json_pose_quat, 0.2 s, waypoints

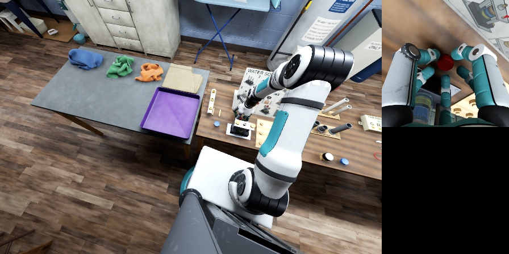R 539 47 834, -4 -1 -100, -17 -99 1, 42, tips 0 -29 146, 28 -9 146, 17 23 147, -17 24 146, -28 -9 147. Base. Camera -2 209 1674, 37 15 -92, 38 -93 0
{"arm": {"position": [0.539, 0.047, 0.834], "rotation": [0.004, 0.996, -0.083, -0.021], "gripper": 0.042, "thumb": [0.000, -0.029, 0.146], "index": [0.028, -0.009, 0.146], "middle": [0.017, 0.023, 0.147], "ring": [-0.017, 0.024, 0.146], "little": [-0.028, -0.009, 0.147]}, "base": [0.000, 0.000, 0.000]}

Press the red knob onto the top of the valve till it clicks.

{"arm": {"position": [0.539, 0.048, 0.825], "rotation": [0.003, 0.996, -0.084, -0.021], "gripper": 0.041, "thumb": [0.000, -0.028, 0.146], "index": [0.028, -0.010, 0.147], "middle": [0.018, 0.023, 0.147], "ring": [-0.016, 0.023, 0.146], "little": [-0.028, -0.008, 0.147]}}
